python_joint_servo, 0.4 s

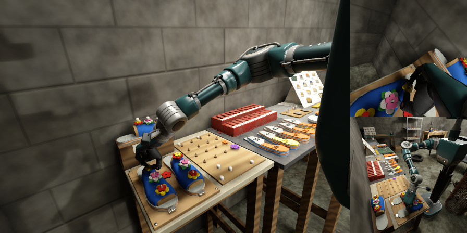R joints 88 4 -111 89 51 -50 70, 524 196 77, 0 0 -100, 82 58 0, 10, tips 18 28 106, 18 64 108, 7 44 68, -10 40 61, -21 40 55. Torso joints 726. Base. Camera 39 289 419, 87 -38 -32, -42 -90 -10
arm.servo_j([1.542, 0.072, -1.940, 1.551, 0.893, -0.864, 1.225])
arm.gripper.move(0.010)
arm.move_thumb(0.018, 0.028, 0.106)
arm.move_index(0.018, 0.064, 0.108)
arm.move_middle(0.007, 0.044, 0.068)
arm.move_ring(-0.010, 0.040, 0.061)
arm.move_little(-0.021, 0.040, 0.055)
torso.move(0.726)
base.move(0.000, 0.000, 0.000)

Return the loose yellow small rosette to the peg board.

arm.servo_j([1.591, 0.077, -1.935, 1.576, 0.938, -0.873, 1.222])
arm.gripper.move(0.000)
arm.move_thumb(0.018, 0.031, 0.105)
arm.move_index(0.019, 0.059, 0.106)
arm.move_middle(0.007, 0.044, 0.064)
arm.move_ring(-0.010, 0.041, 0.058)
arm.move_little(-0.021, 0.041, 0.052)
torso.move(0.719)
